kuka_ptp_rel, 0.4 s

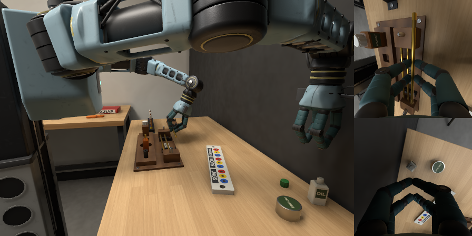R joints 101 52 -107 62 -80 86 8, 566 -419 151, 0 0 -100, -100 -1 0, 0, tips 19 -7 129, 19 5 127, -19 7 128, -19 -5 128. L joints 93 15 -111 77 -65 90 42, 419 70 66, -42 13 -90, 87 -24 -44, 2, tips 19 9 130, 19 -9 130, -19 -10 131, -19 8 130. Torso joints 672. Base. Camera 105 -625 309, 42 87 -25, 90 -43 -1

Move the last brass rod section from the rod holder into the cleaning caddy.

R: PTP_REL {A1 0.03, A2 -0.05, A3 -0.01, A4 0.08, A5 -0.03, A6 0.02, A7 0.13}
R: SET_thumb({thumb_x 0.0, thumb_y 10.8, thumb_z -6.0})
R: SET_index({index_x 0.0, index_y -14.5, index_z -8.5})
R: SET_middle({middle_x 0.0, middle_y -15.2, middle_z -9.4})
R: SET_ring({ring_x 0.0, ring_y 15.2, ring_z -9.3})
L: PTP_REL {A1 -3.31, A2 -7.01, A3 0.54, A4 -6.17, A5 1.95, A6 1.71, A7 1.20}
L: GRIP(0.0)
